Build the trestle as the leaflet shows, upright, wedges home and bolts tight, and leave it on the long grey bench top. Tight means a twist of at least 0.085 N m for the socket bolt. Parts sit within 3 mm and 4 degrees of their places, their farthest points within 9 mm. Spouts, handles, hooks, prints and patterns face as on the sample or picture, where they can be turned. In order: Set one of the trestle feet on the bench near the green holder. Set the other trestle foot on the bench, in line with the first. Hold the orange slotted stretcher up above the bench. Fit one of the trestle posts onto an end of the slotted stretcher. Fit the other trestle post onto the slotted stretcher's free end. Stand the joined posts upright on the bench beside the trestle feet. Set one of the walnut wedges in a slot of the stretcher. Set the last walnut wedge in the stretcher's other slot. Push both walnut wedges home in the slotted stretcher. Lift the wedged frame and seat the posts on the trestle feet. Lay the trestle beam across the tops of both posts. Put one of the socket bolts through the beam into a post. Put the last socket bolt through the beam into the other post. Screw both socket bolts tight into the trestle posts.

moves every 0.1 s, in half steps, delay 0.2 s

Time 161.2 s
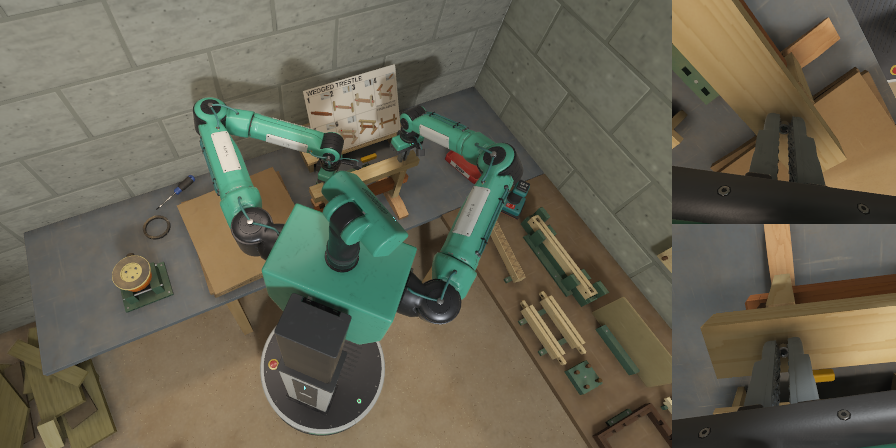C561 R577820492501600499404500472008e619726417 L508818461500600500446500416009e418748471

R500498496500616500500 L502498496500616498500
R498498496500616500500e498508504 L502498496500618500500
R498498496500618500500e500510504 L502498498500618500500
R498498496500618500500 L502498498500616498500
R498498496500616500500e498508504 L502498498500616498500
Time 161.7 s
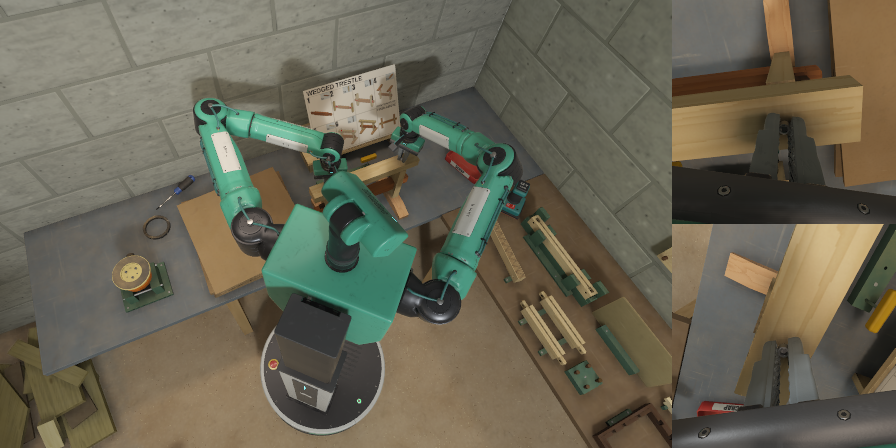C561 R577820491501600499430501571008e620726417 L508818461500600500400500507009e418748471

R498498496500616500500 L502498496500616498500
R498498496500618500500 L502498496500616498500e502494500
R498498498500618500500 L502498496500616498500
R498498498500610500510e480486505 L502498498500610500510
R500498498500570500509 L502498498500570500508
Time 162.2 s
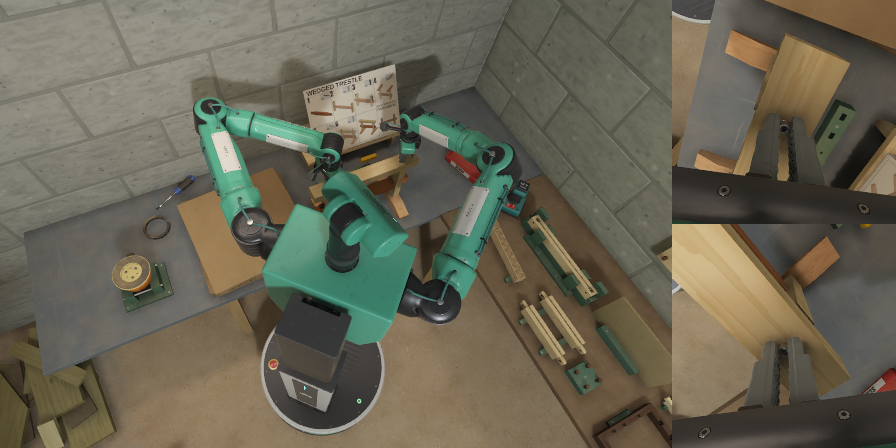C561 R577820491501600499529501596008e617724418 L508818461500600500457500590009e418748470

L502498496500528500500
hold
R502498496502492500500 L502498496500492500500
R502498496502452500500 L500498498500450500500
R500498496500408500500e514526502 L500498498500406500500
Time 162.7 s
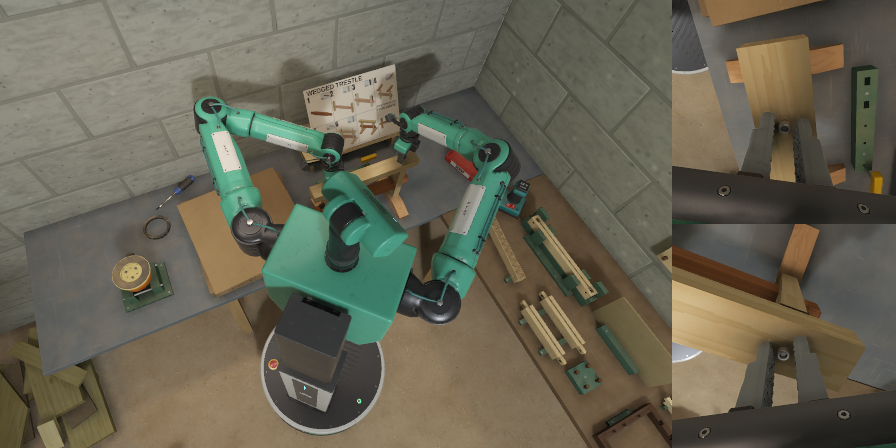C561 R576820491501600499556501583017e616723418 L508818461500600500487500599017e418748471

R500500496498386500500e514530502 L500498498500386500500
R502498498500382500500e514528502 L500498498500382500500
R502498498500380502500 L500498496500380500500
R500498496500380500500e512528500 L502498496500380500500e504500504
R502498496500380500500 L502498498500380502500
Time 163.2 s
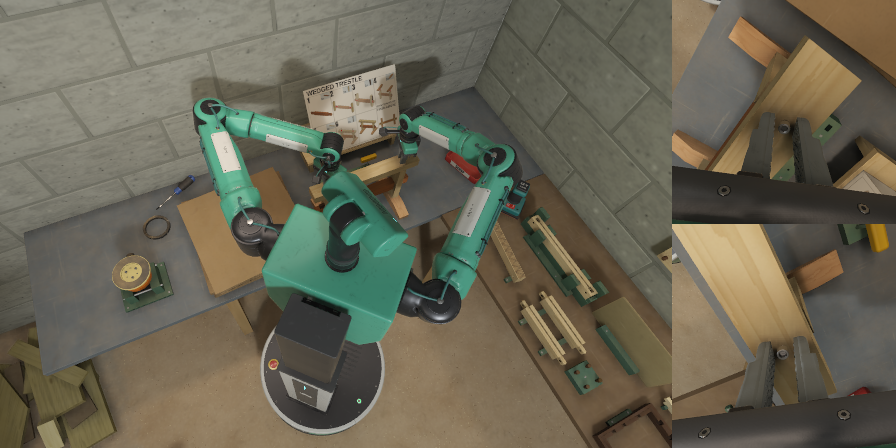C561 R576820491501600499462501593017e621728417 L508818461501600500410501544017e417749470

R500498498500380500500e508524502 L500498498500380502500
R502498498500382500500 L500500496500382500500
R500498498500382500500e506522502 L500498498502382500500
R500498496500380500500 L500498498500380500500
R500498498500380500500e504522502 L502498498500380500500e502500502
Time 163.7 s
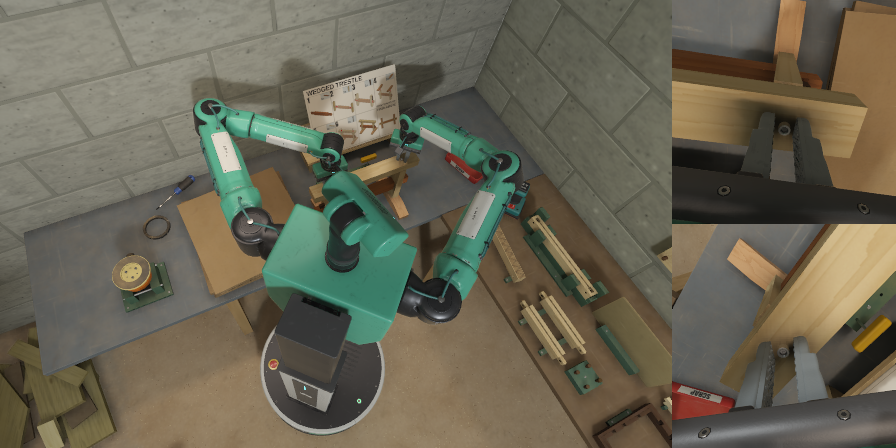C561 R576820491501600500400501510017e624734417 L508818461500600500419500441017e417749470

R500500496500380500500 L502498496500380500500
R500498498500380500500e502518502 L502498496502382500500
R502500496500382500500 L500498498500380500500
R500498498500382500500e502518502 L500498498500380500500e502502500
R500498496500380500500 L500498498500380500500
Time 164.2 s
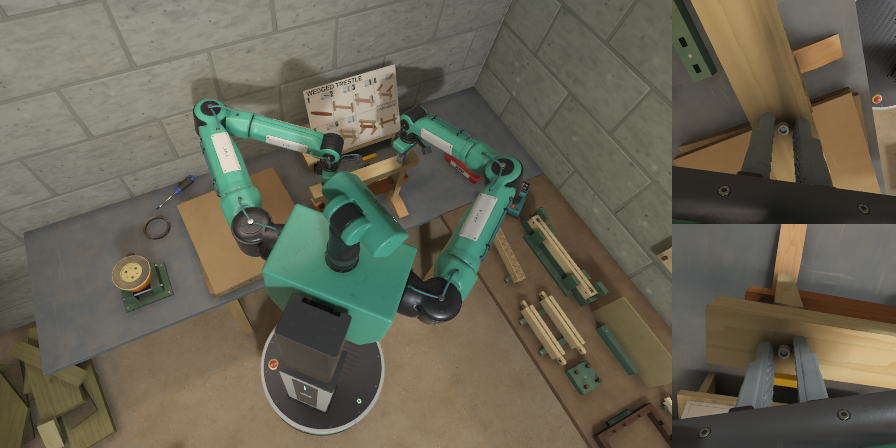C561 R576821491500600500446500416017e626739417 L508818461501600500515500401017e417750470

R500496498500380500500e500516502 L502498496500382500500
R502500496500380500500 L500500496500382500500e502502500
R500498498500382500500e500516502 L500498498500380502500
R500498496500382500500 L500498498500380502500
R502496498500380500500e500506500 L502498498500380500500
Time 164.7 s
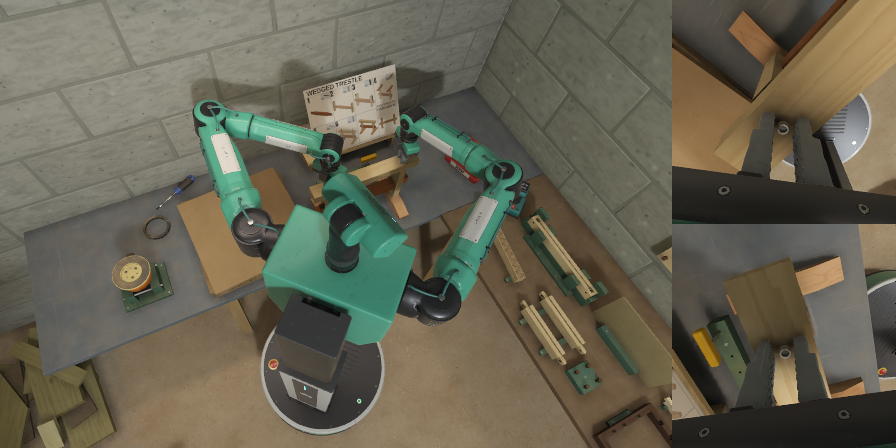C561 R576821491500600499540499408017e627742416 L508819461501600500590499457017e417750470

R500502496500380500500 L500502496500380500500
R500498498500380500500e500512500 L500498498500382500500
R500500496500380500500 L500498498500382500500
R502496498500390502500e500508500 L502498498500388500500
R500498496500430502500 L502498496500428502500
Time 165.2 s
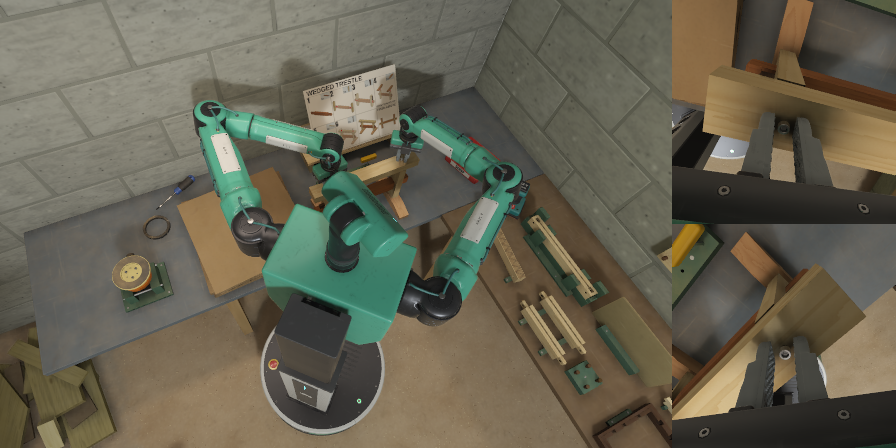C561 R576821491501600499600499503017e628745416 L508819461501600500573499569017e417751470

R500498498500472500500
L500498498500496500500
L500498498
R500498496500502500483 L500498496500500500483
L500498496
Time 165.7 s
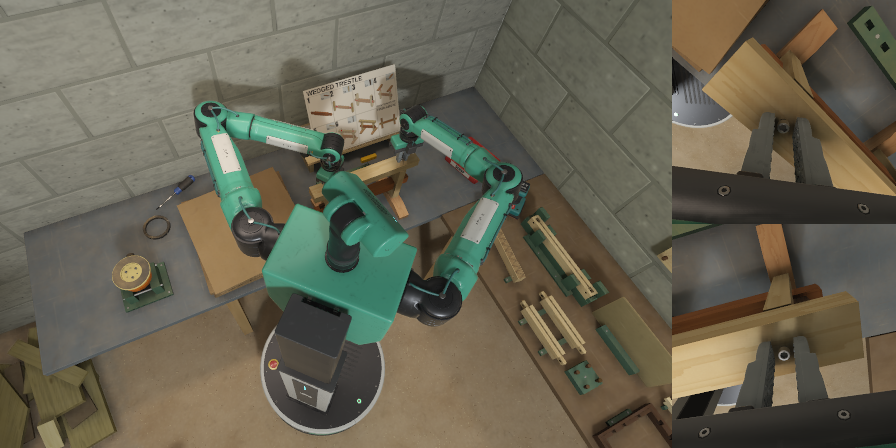C561 R576821491501600499594500535017e628745416 L508818461500600500547500588017e417752470

hold
hold
R502498496502508500500 L500498498500508500500
R502498496502548500500 L500498498500548500500
R500498498500592500500e496498502 L500498498502592500500e502496500
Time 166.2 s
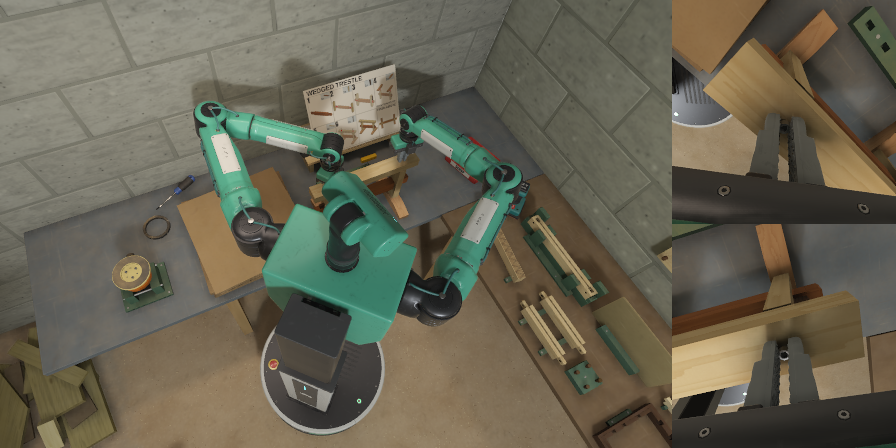C561 R576821491500600499595500532009e628745416 L508818461500600500549500587008e417752470

R500498498500614500500 L502498498502614500500
R500498498500618500500e492494506 L502498498500618500500
R500498496500618500500 L502498498500620500500
R500498496500620500500e492490504 L502498498500620498500e502496502
R498498496500620500500 L502498498500620498500
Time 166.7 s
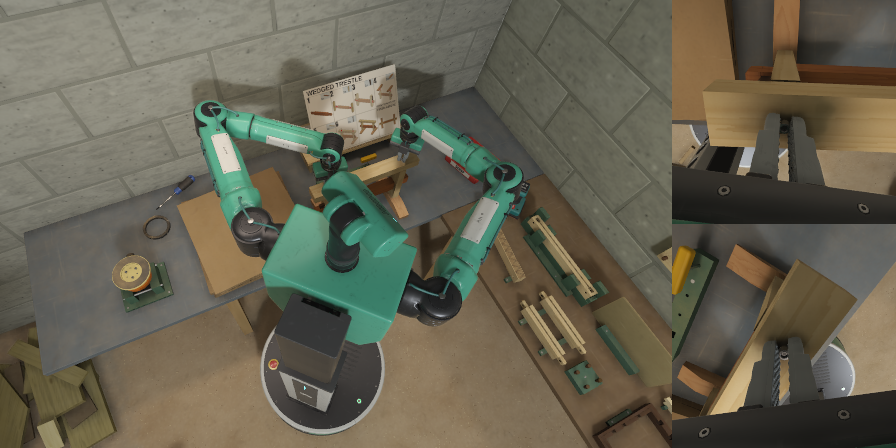C561 R577821491500600499586500449009e628744416 L508818461500600500598500520008e418751471

R498498498500620500500e488490508 L502498498500618498500
R498498498500618500500 L502498498500618498500
R498498498500618500500e490490506 L502498498500620498500e502496498
R500498496500620500500 L502498498500620498500
R500498496500620500500e490486504 L504498498500620498500
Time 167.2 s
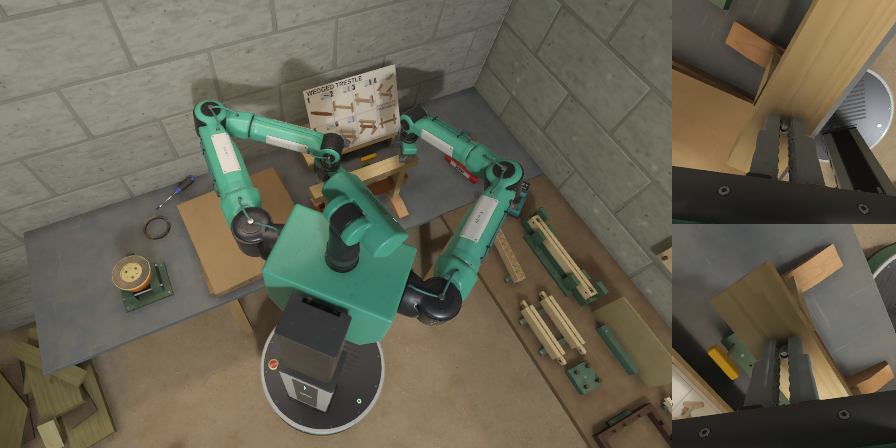C561 R577821491501600500484500401009e627740416 L508819461500600500554500416008e417750470

R500498498500620502500 L504498498500618498500
R500498498500620502500e488488506 L502498496500618498500e502496500
R500498498500618500500 L502498496500620498500
R500500498500618500500e486486506 L502498496500620498500
R500498498500620500500 L502498498500620500500
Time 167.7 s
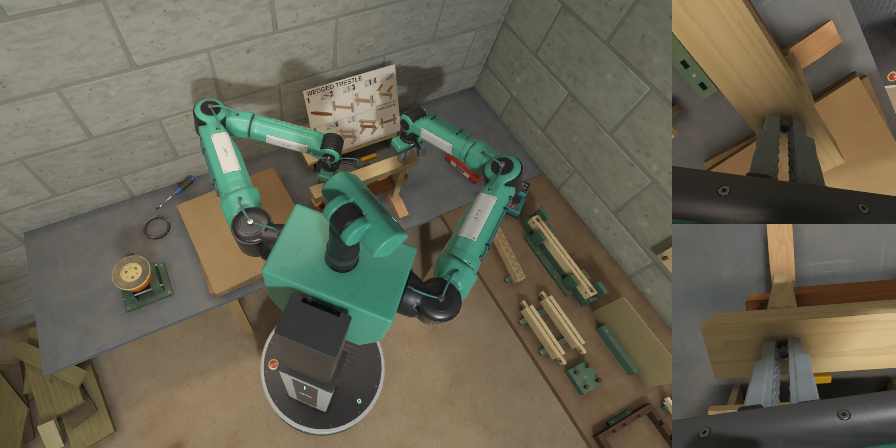C561 R576821491501600500405501468009e625736417 L508819461500600500451500413008e417749470

R500498496500620500500e488488504 L502498498500618500500e504496504
R500500496502620500500 L502498496500618500500
R502500496502620500500e486484504 L500498496500620500500
R502498496500618502500 L500498496500620500500e504496500
R500498498500618502500e482482505 L500498498500620500500
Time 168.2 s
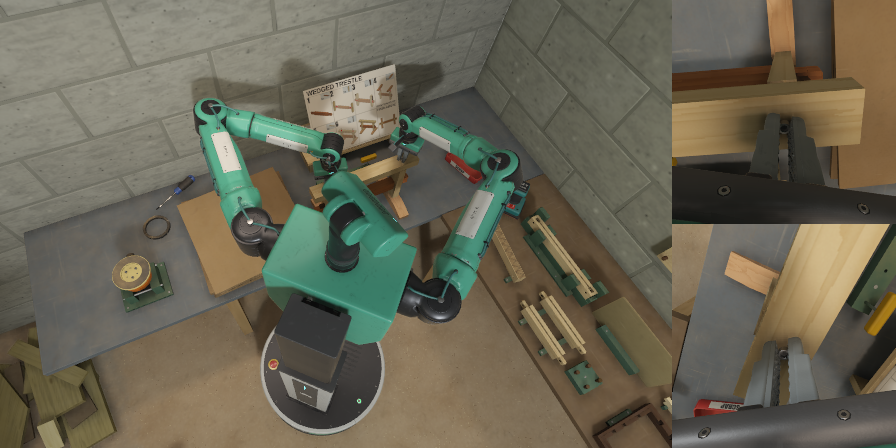C561 R576821491501600500421501561009e623732417 L508819461500600500400500492008e418749471

R502498498500620500500 L500498498500620500500
R502498498502620500500 L500498498500618500500
R500498496502620498500e480482505 L500498496500618500500
R500498498500612500510 L500498496500612500510
R500498498500570500509 L500498498500572500509
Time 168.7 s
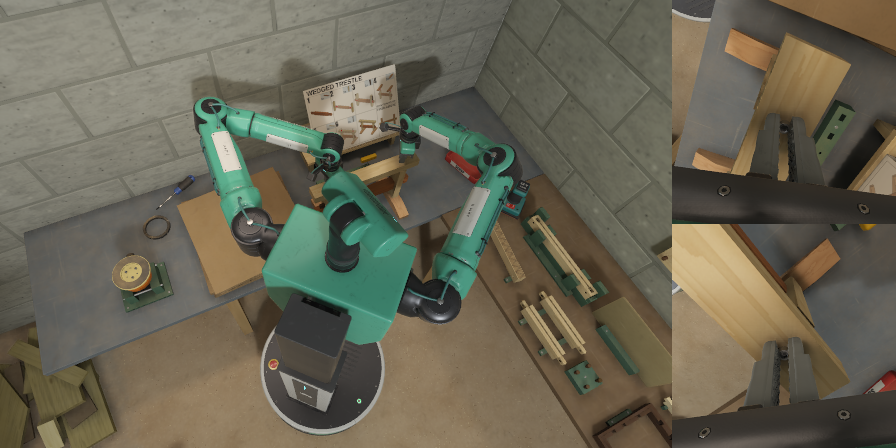C561 R576821491501600499528501596009e618725418 L508819461500600500456500590008e418748471

R502498498500526500500
R502498496
R502498496500492500500e494502504 L502498496500492500500
R500498496500452500500e500508502 L500498496500452500500
R500498498500408500500 L500498496500408500500
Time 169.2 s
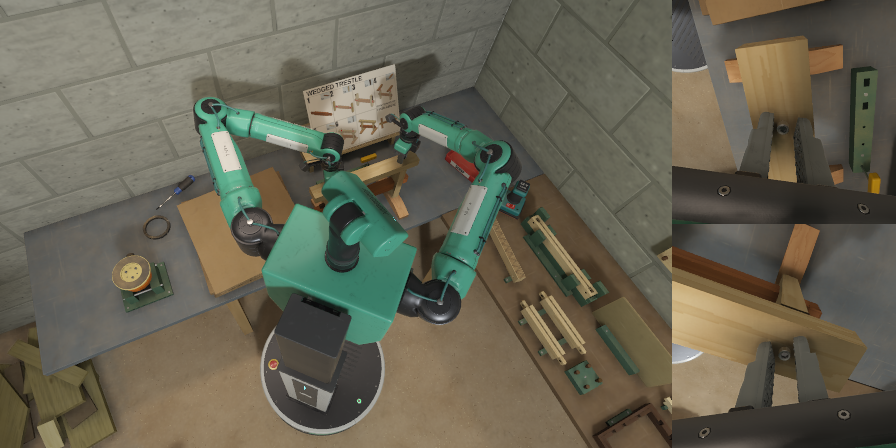C561 R576821491500600499556501583018e617724418 L508819461500600500485500599018e418748471

R500500498500384500500e518532501 L500498498500386500500e502500500
R502498498500380500500 L502500498500380500500
R502498496500380500500e514528500 L502498498500380500500
R502498496500382500500 L500498496500380500500
R500498496500382500500e510524500 L500498496500380502500e504500502
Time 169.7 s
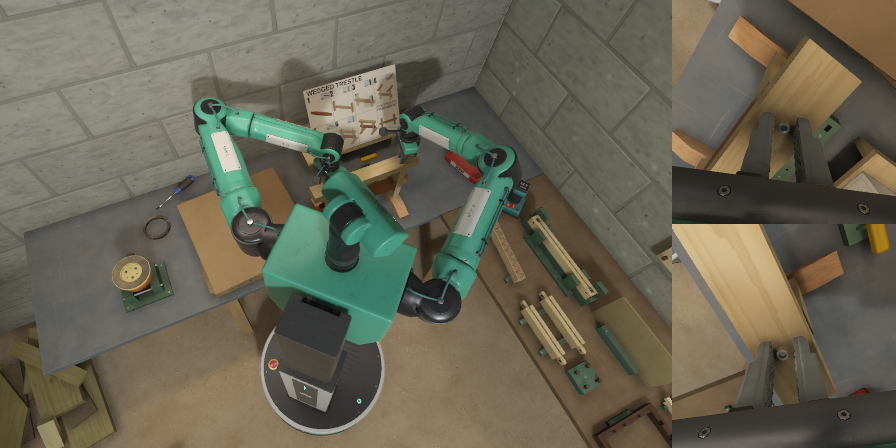C561 R576821491501600499472501596018e620728418 L508819461501600500415501552017e418748470

R500498496500380500500 L500498498500380502500
R500498498500380502500e508524502 L502498498500382500500
R502500498500380500500 L500498496500382500500
R500498498500380500500e504520502 L500498498500380500500
R500500496500382500500 L500498498500380500500e502502500
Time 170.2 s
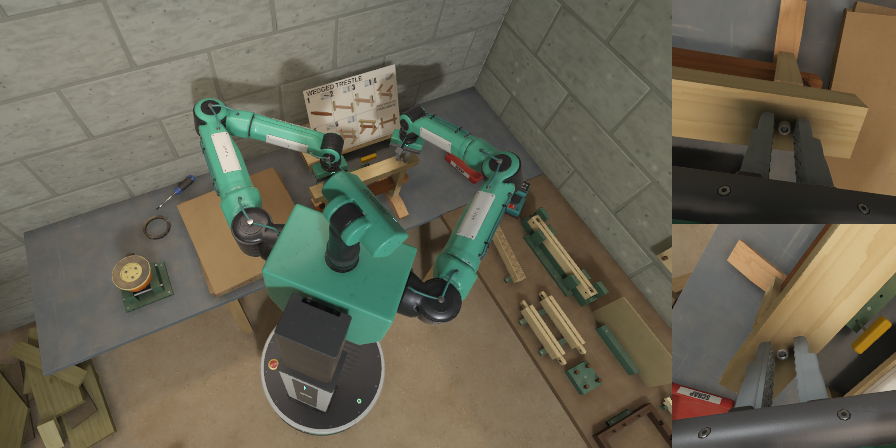C561 R576821491500600500402501520018e624734417 L508819461501600500414500449017e418749470

R502498496500382500500 L502498498500380500500
R502498496500380500500e504520502 L502498496500382500500
R500498498500380500500 L502498498500382502500
R500498498500380500500e500518504 L500498498500380502500e504500502
R500500496500380500500 L500500498502380500500
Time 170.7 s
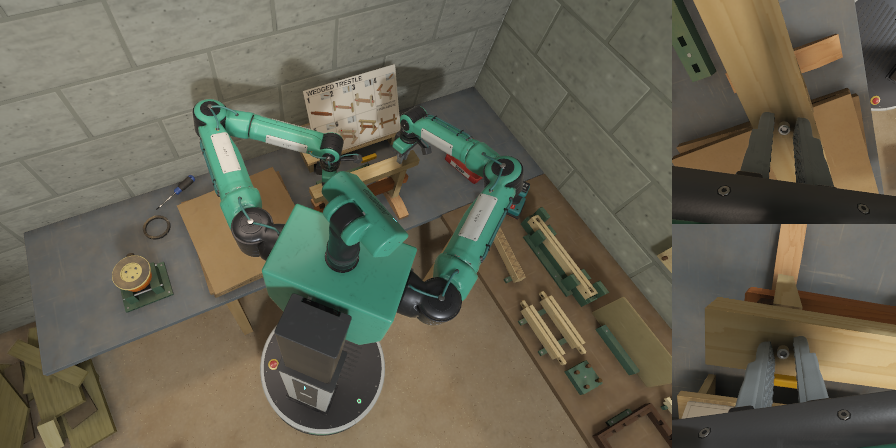C561 R577821491500600500437500422018e626738417 L508819461501600500505500400017e417750470

R500498498500382500500e500516502 L500498496502380500500
R500498496500382500500 L500498496500380500500
R500498498500380500500e500516502 L500498498500382500500e504502500
R502498498500380500500 L502498498500382500500
R502498496500380500500e500514502 L502498498500380500500
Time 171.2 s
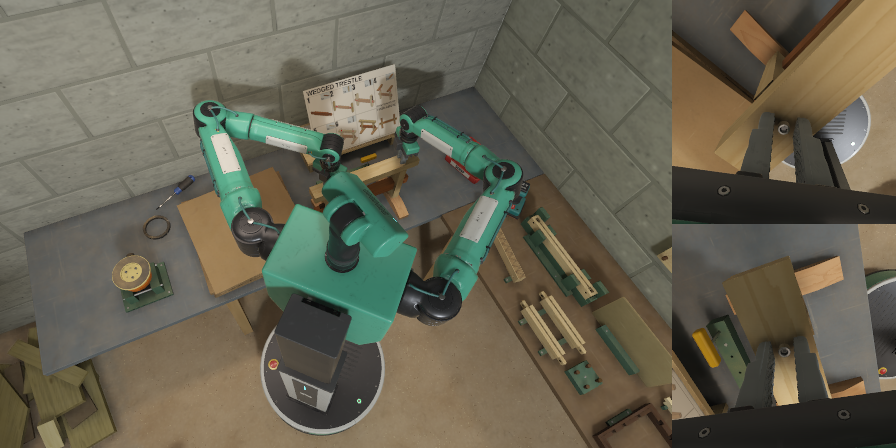C561 R576821491500600499539499408018e627742417 L508819461501600500591500459017e417751470

R500498496500382500500 L500498496500380500500
R500498498500382500500e498510502 L500498496500380500500e504502500
R500498498500380502500 L500498496500380500500
R500498496500388502482e500508500 L500498498500390502482
R502500496500430500500 L500498498500430502500
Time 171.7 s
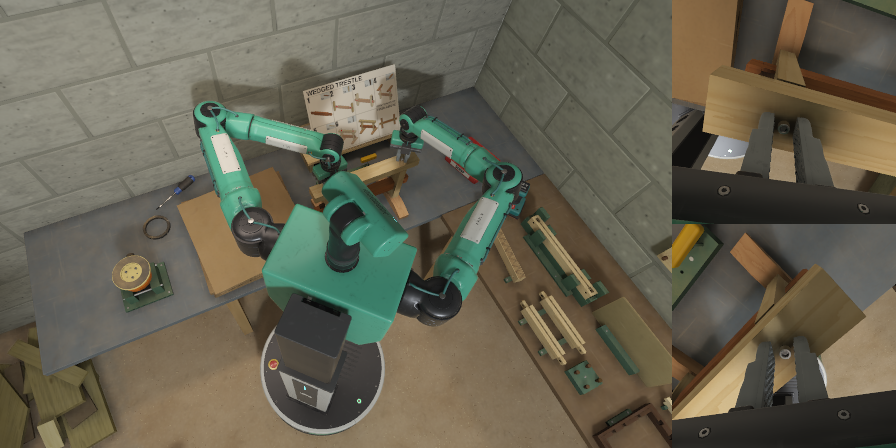C561 R576821491500600499600500503018e628746416 L508819461501600501572499570017e417752470

R500498498500472500500 L502498498500472500500
hold
hold
hold
R500498496502550500500 L502498498500550500500e500494502
R500498496502598500500 L502498498500598500500
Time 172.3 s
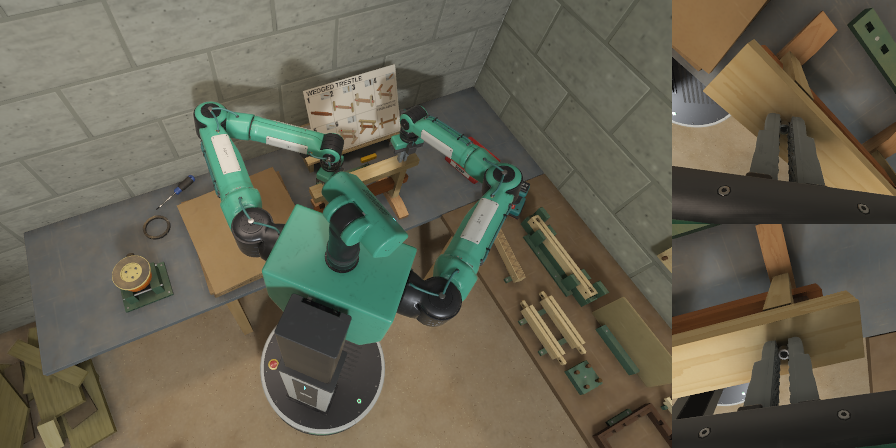C561 R577821491500600499594500535009e628746416 L508819461500600500546500589008e417752470

R500498498500618500500 L502498498500618500500
R498498498500618500500e492498504 L500498496500618498500e500496500
R498498498500618500500 L500498498500620498500
R498498496500620500500e492490504 L500498498500620500500
R500498498500620500500 L502498498500620500500
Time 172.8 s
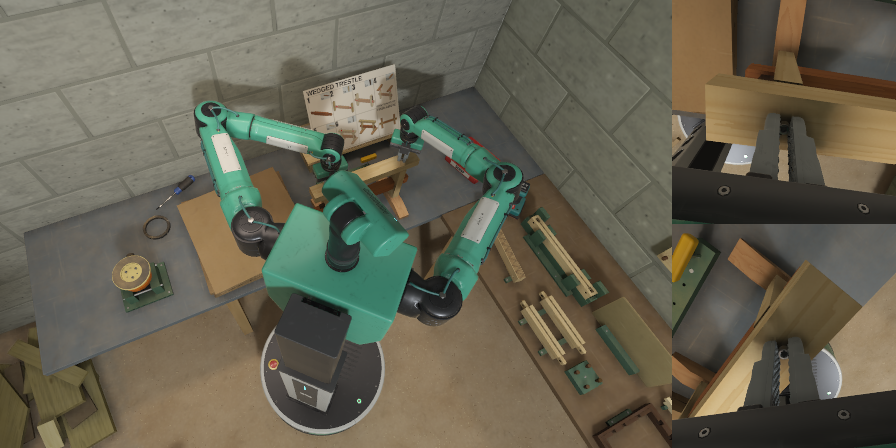C561 R576821491500600499586499449009e628744416 L508819461500600500598500521008e417751470

R500498498500620500500e492490504 L502498498500620500500e502496502
R500498498500620500500 L502498498500618498500
R500498496500620500500e492490504 L500498498500618498500
R500498496500618500500 L500498498500620500500e504496500
R500498498500618500500e492492504 L502498496500620500500
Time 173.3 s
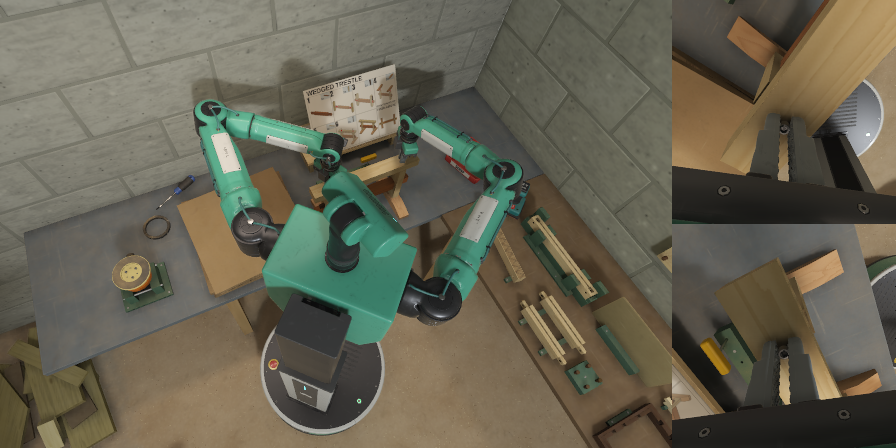C561 R577821491500600499495499400009e627740416 L508819461500600500564500423008e417751470

R500498498500620500500 L502498496500620500500
R500498498500620500500e490486506 L502498498500620498500
R500498496502620500500 L500498498500620498500
R500498498500620500500e488484504 L500498498500620498500
R500498498500620500500 L500498498502618500500
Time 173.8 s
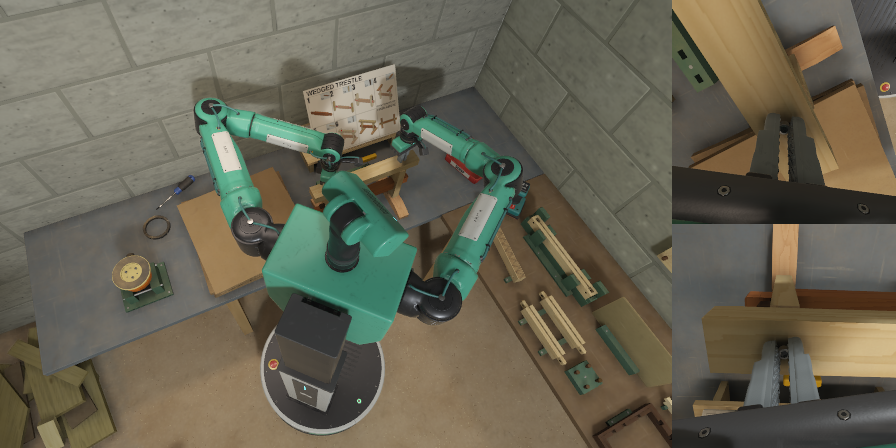C561 R576821491500600499409500458009e626737417 L509819461501600500461500408008e418749470

R500498498500620498500e486484504 L500498498502618500500
R500500496500620500500 L500498498500620500500
R502500498500620500500e484482506 L500498498500620500500e502496500
R502500498500620498500 L500498498500620500500
R500500498500620498500 L500498498500620500500
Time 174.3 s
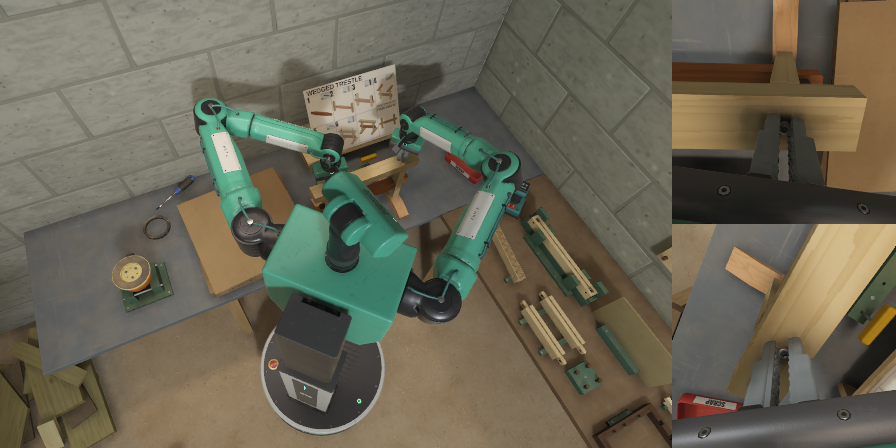C561 R576821491500600499415501552009e623733417 L508819461500600500402500481008e418749471

R500500496500620500500e482484505 L500498498500620500500e502496502
R502500496500620500500 L502498498500620500500
R502500496500620498500e478480505 L500498498500620500500
R500500496500610500510 L500498498500612500510
R500500498500570500508 L500498498500570500509
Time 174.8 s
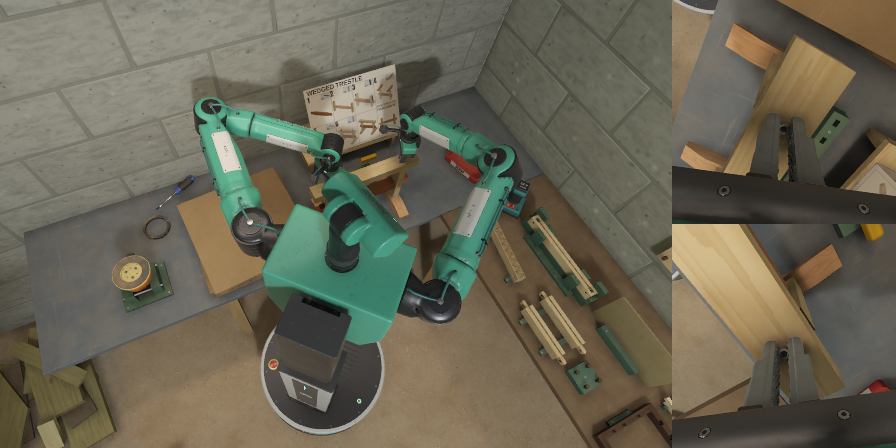C561 R576821491500600499507501600009e620727418 L508819461500600500438500579008e418748471

R502500498500528500500 L502500498500526500500
hold
R502500496500492500500 L502498496500492500500
R502500496500450500500e502512504 L502498496500452500500e502496500
R502500498500406500500 L502498498500408500500
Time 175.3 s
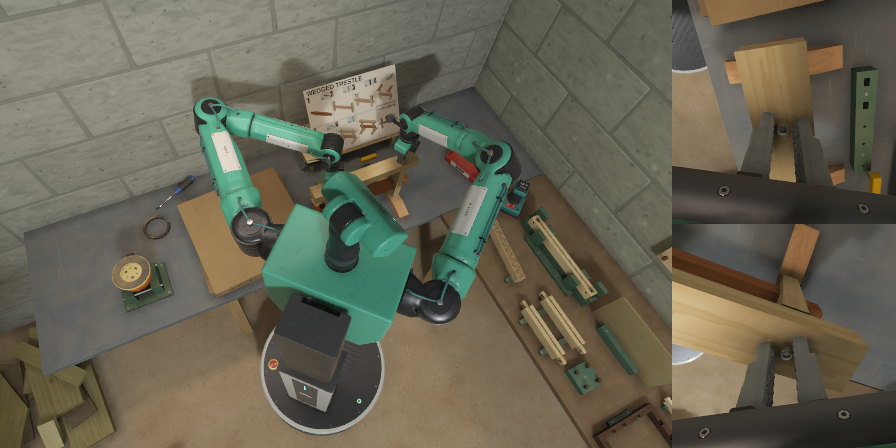C561 R576821491500600499556501583017e618724418 L508819461500600500486500599017e418748471

R500500498500384500500e514530502 L500498498500386500500
R500500496500380500500 L500500498500380500500
R500500496500380500500e512528502 L500498496500380500500e502502500
R502500496500380500500 L500498496500380500500
R500498496500380500500e508524502 L500498498500380500500
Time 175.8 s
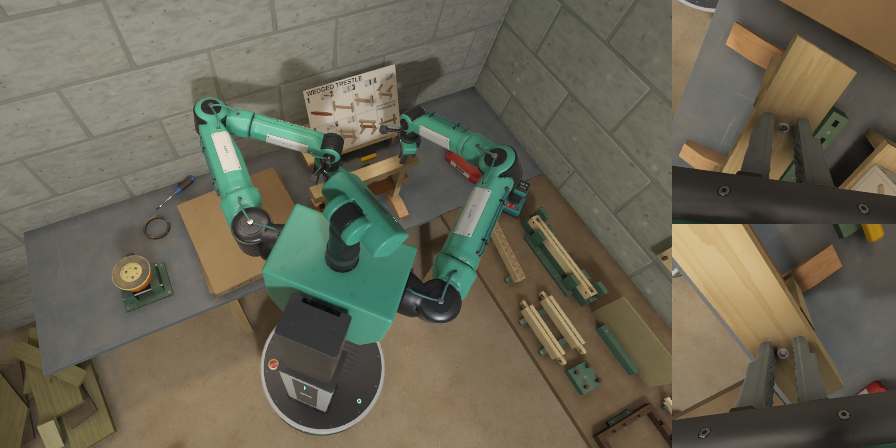C561 R576821491500600499472501596017e621729417 L508819461500600500415500553017e418749471

R500498498500380500500 L500498498500380500500
R500498498500380500500e506526502 L502498498500382500500e504500504
R502500498500382500500 L502498498500382500500
R502498498500382500500e504522502 L502498498500380500500
R502498496500380500500 L500498496500380500500
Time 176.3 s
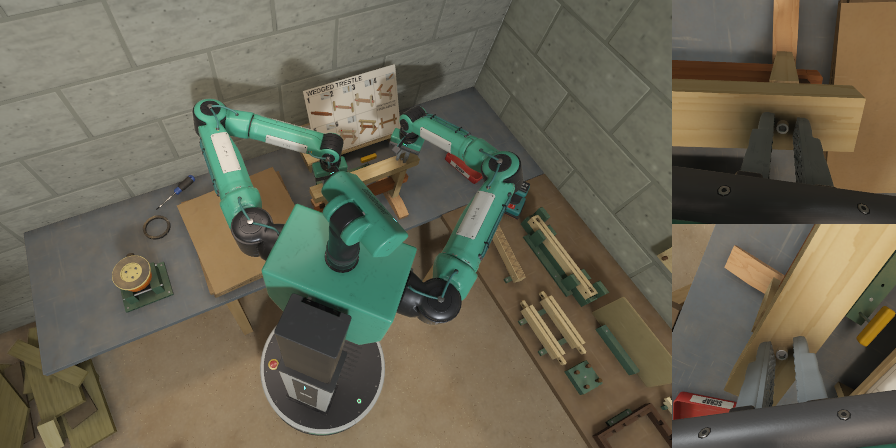C561 R576821491500600499402500520017e625735417 L508819461501600500414501450017e418749470

R500498498500380500500e502516502 L500498496500380500500e502500500
R500498498500380500500 L500498498500380500500
R500498496500380500500e502518502 L502498498500382500500
R500500496500382500500 L500498498500382500500
R500498498500382500500e502520502 L500498496500380500500e504502500
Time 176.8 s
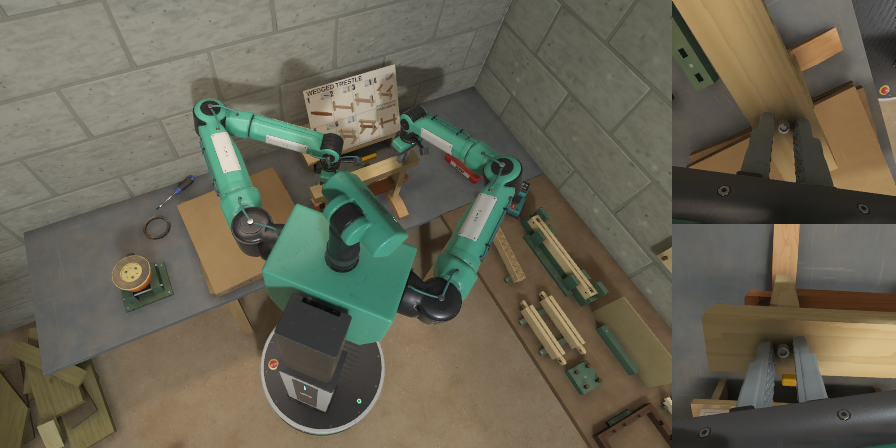C561 R576821491500600499437499422017e626739417 L508819461501600500505500400017e417750470

R500498498500380500500e502516500 L500500496500380500500
R500498496500380500500 L502498498500380500500
R500498496500380500500e502516500 L500498498500380500500
R502498498500382502500e500514502 L500498498500382502500
R502498498500382502500 L500498496500382500500e506500500
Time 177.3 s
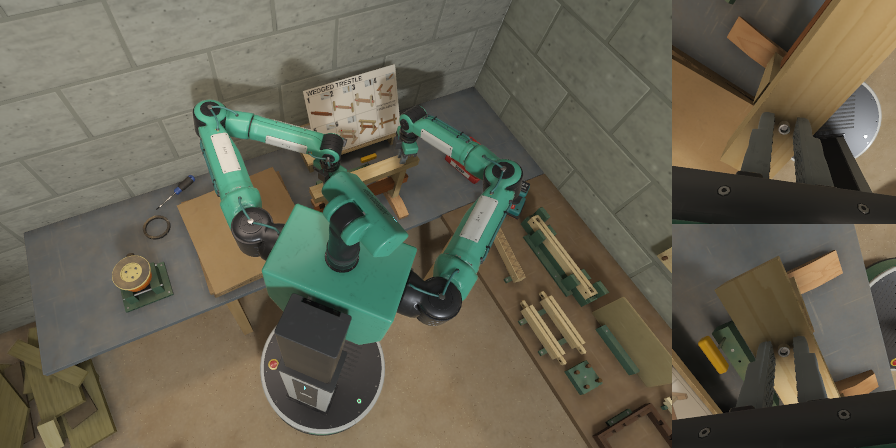C561 R576821491500600499529499404017e627742417 L508819461501600501586500448017e417751470

R502498496500380500500e500510500 L502498496500380500500
R500498496500380500500 L502498498500380500500
R498498498500380500500e498504502 L502498498500380500500
R500502498500388500483 L500502498500388500483
R500498498500430500500 L500498498500430500500
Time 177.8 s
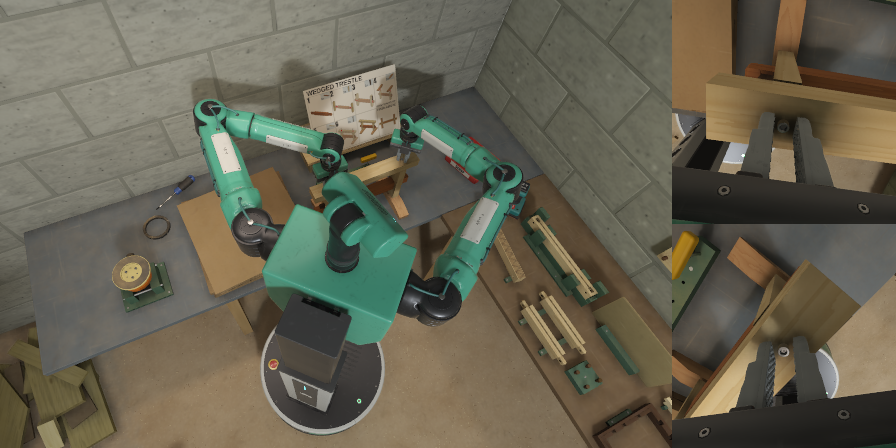C561 R576821491500600499600499492017e628745416 L509819461500600501579499561017e418750470

R500500496500474502500 L500498496500474500500
hold
L500498498500500500500
R500500496500500500500
hold
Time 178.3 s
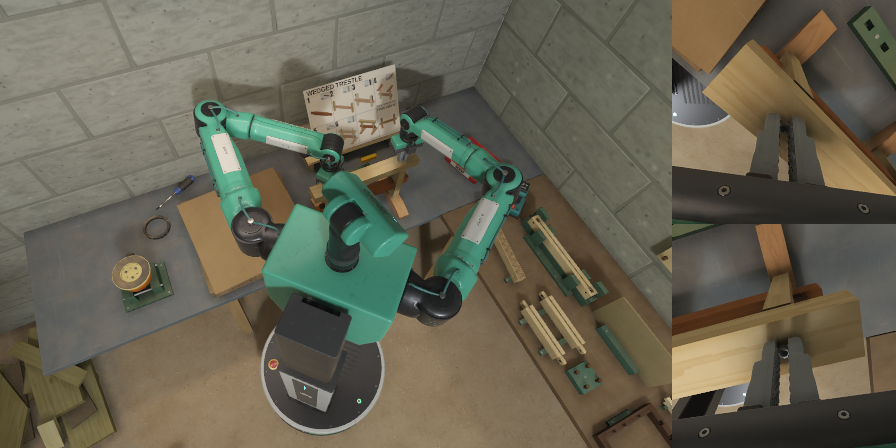C561 R576821491501600499594500534009e628746416 L508819461500600500547499588008e417751470

hold
R500500496500548500500e496498502 L500498498500548500500
R500500496500598500500 L500498498500596500500
R500500496500618500500e494494504 L500498498500618500500
R500500496500618500500 L502498498500618500500
R500500496500620500500e494494504 L502498498502620500500
R500500496500620500500 L502498498502620500500
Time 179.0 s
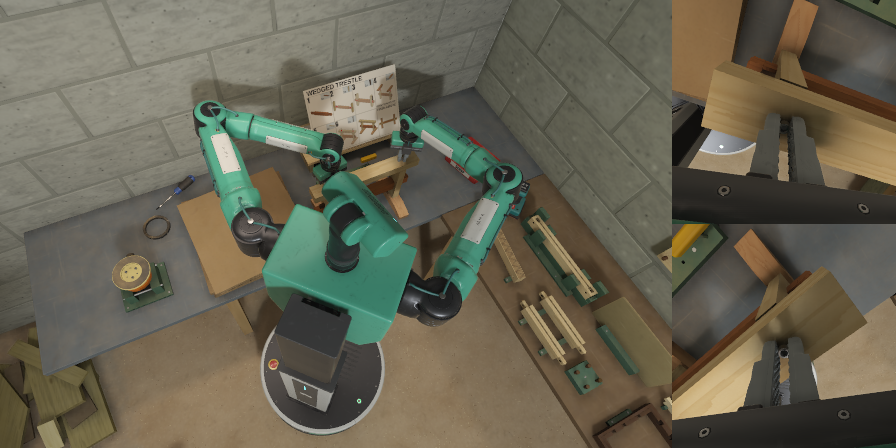C561 R576821491500600499595500469009e628745416 L508819461501600500591499541008e417751470

R500500496500618500500e494490502 L500498498500620500500
R500500496500618500500 L500498498500618500500
R500500498500620500500e490490506 L500498498502618500500e504494500
R500500498500620500500 L502498498502620500500
R500500498500620500500e490492506 L502498498500620500500
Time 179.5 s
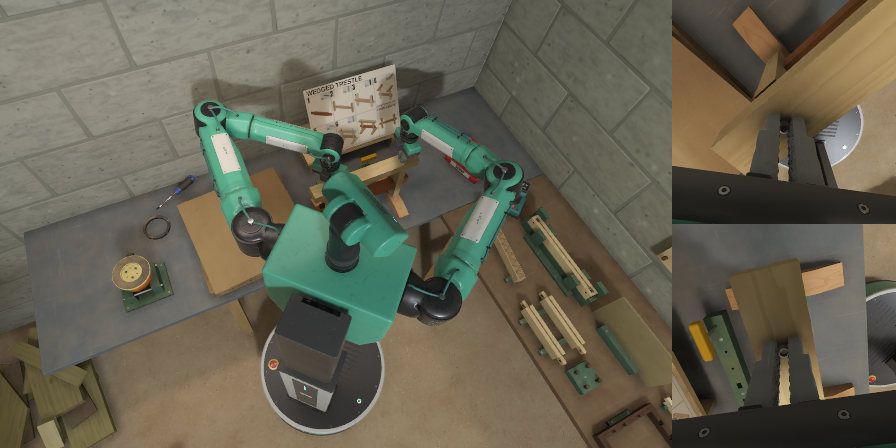C561 R576821491500600500517500401009e627741416 L508819461500600500579500438008e417751470

R500500496500618500500 L502498498500618500500
R500500496500618500500e490488504 L500498498500618500500e502494502
R500500496500620502500 L500498498500620500500
R500500498500620502500e488488506 L502498498500620500500
R500500498500620500500 L502498498500620500500
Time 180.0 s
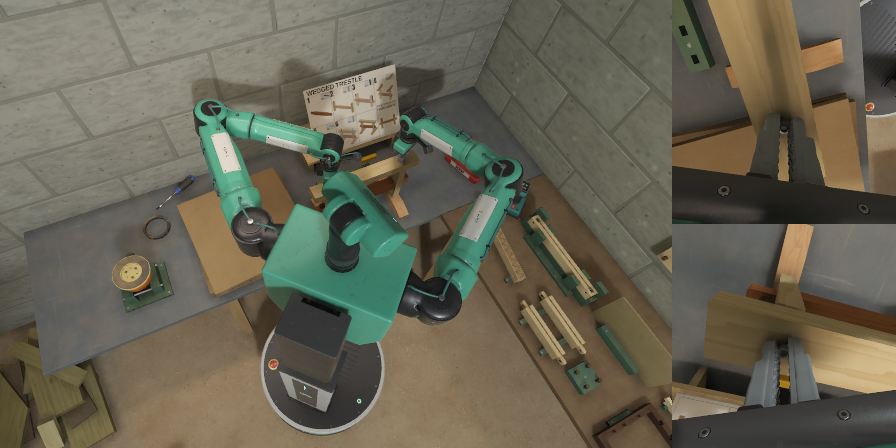C561 R576821491501600500428501431009e626738417 L508819461500600500493500400008e418750470

R500500498500618500500e486486506 L500498498500620500500e502496500
R500500498500618500500 L500498498500620500500
R500500498500620500500e486484504 L500498498500620500500
R500500498500620500500 L502498498500620500500
R500500496500618500500e486486504 L500498498500620500500e504496502
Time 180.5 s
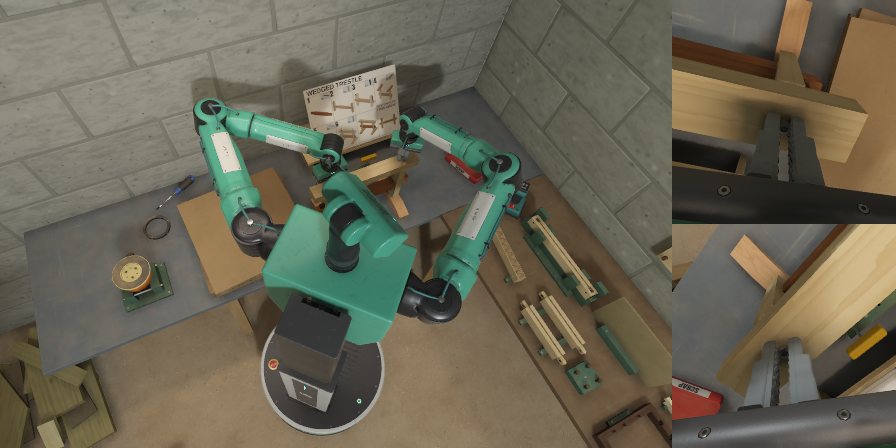C561 R576821491501600500405501531009e624734417 L508819461500600500408500460008e418749470

R500500496502618500500 L500498498500620500500
R500500498502620500500e484482504 L502498498500618500500
R502500498500620500500 L502498498500618500500
R500500498500618500500e480482505 L500498498500620500500e504496500
R500500496500610500510 L500498498500612500510
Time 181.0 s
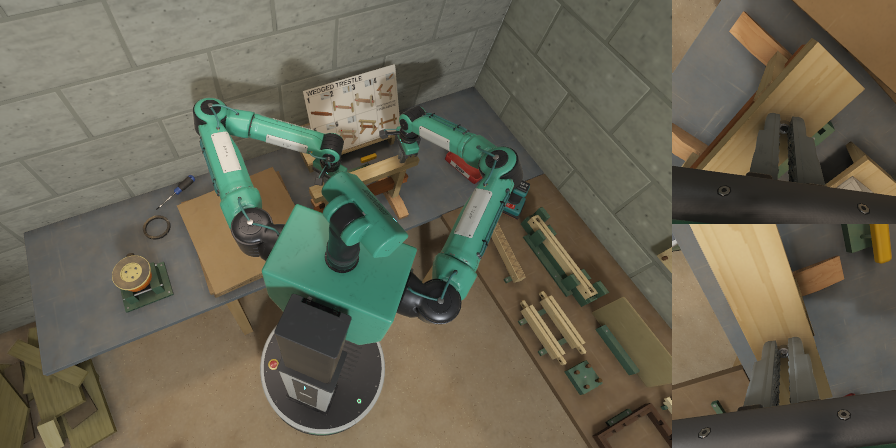C561 R576821491501600499495501600009e620727418 L508819461500600500429500571008e418748471

R500500496500572500508 L500498498500572500509
hold
hold
R504500498500492500500 L502498496500492500500
R504500498500452500500e502514504 L502498496500452500500
